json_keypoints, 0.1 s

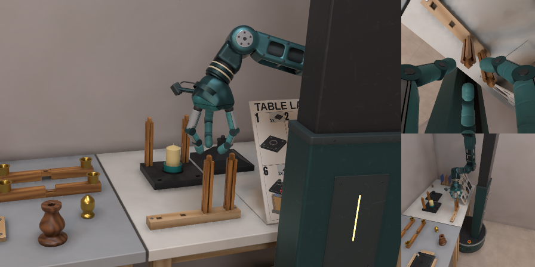R 89 232 949, 0 0 -100, 38 -93 0, 38, tips 0 -27 152, 23 14 153, -23 14 152. Base. Camera -1012 539 1350, 92 -24 -31, -23 -97 5
{"arm": {"points": [89.3, 232.0, 1068.6, 78.4, 258.5, 948.5, 100.3, 205.1, 948.7], "thumb": [0.0, -27.4, 152.3], "index": [23.5, 13.6, 152.7], "middle": [-23.4, 13.5, 152.1]}, "base": [0.0, 0.0, 0.000]}

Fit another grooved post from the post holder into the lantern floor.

{"arm": {"points": [89.9, 231.5, 1064.1, 78.8, 258.1, 944.1, 100.7, 204.6, 944.1], "thumb": [0.0, -27.0, 152.3], "index": [22.9, 13.3, 152.6], "middle": [-23.1, 13.4, 152.0]}}
